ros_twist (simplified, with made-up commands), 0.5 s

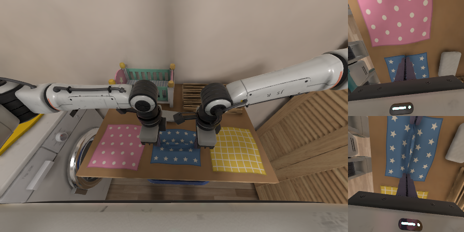R 345 -96 14, 1 0 -100, 100 -6 0, 3. L 356 69 13, 0 -1 -100, 100 -6 0, 3. Base. Head 0 52. Camera 146 0 464, 61 0 -79, 0 -100 0

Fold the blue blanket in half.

right_twist: {linear: {x: 0.009, y: 0.000, z: 0.087}, angular: {x: -0.01, y: 0.01, z: 0.00}}
right_gripper: {position: 0.000}
left_twist: {linear: {x: 0.009, y: -0.001, z: 0.087}, angular: {x: 0.02, y: -0.02, z: 0.02}}
left_gripper: {position: 0.000}
cmd_vel: {linear: {x: 0.000, y: 0.000}, angular: {z: 0.000}}
head: {pan: 0.00, tilt: 0.00}
